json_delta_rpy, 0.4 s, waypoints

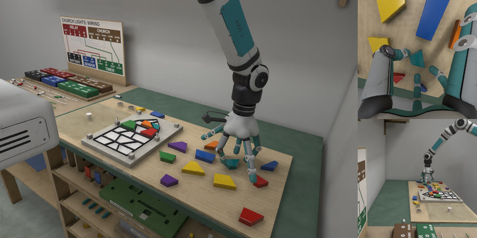R 585 -263 46, 0 1 -100, 89 -45 -1, 59, tips 0 -38 147, 113 -37 129, 22 30 146, -22 30 146, -113 -37 129. Base. Camera 20 -423 438, 75 49 -44, 57 -82 5

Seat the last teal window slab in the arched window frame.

{"arm": {"position": {"x": 0.0, "y": 1.9, "z": 0.2}, "rotation": {"roll": -0.1, "pitch": 0.0, "yaw": 0.1}, "thumb": {"thumb_x": 0.0, "thumb_y": -0.2, "thumb_z": 0.0}, "index": {"index_x": -0.1, "index_y": 0.0, "index_z": 0.1}, "middle": {"middle_x": -0.4, "middle_y": -0.8, "middle_z": 0.0}, "ring": {"ring_x": 0.0, "ring_y": 0.1, "ring_z": -0.1}, "little": {"little_x": -0.1, "little_y": 0.1, "little_z": -0.1}}}
